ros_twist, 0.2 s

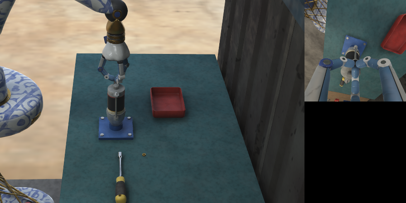R 477 165 181, 4 -6 -100, 97 26 2, 5, tips 0 -10 133, 9 5 132, -9 5 131. Base. Camera 1089 -1169 1113, -28 77 -57, 93 36 4

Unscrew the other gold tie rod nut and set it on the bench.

twist: {linear: {x: 0.001, y: -0.004, z: 0.001}, angular: {x: -0.05, y: 0.12, z: 2.13}}
gripper: {position: 0.000}
thumb: {thumb_x: 0.000, thumb_y: 0.000, thumb_z: 0.000}
index: {index_x: 0.000, index_y: 0.000, index_z: 0.000}
middle: {middle_x: 0.000, middle_y: 0.000, middle_z: 0.000}
cmd_vel: {linear: {x: 0.000, y: 0.000}, angular: {z: 0.00}}
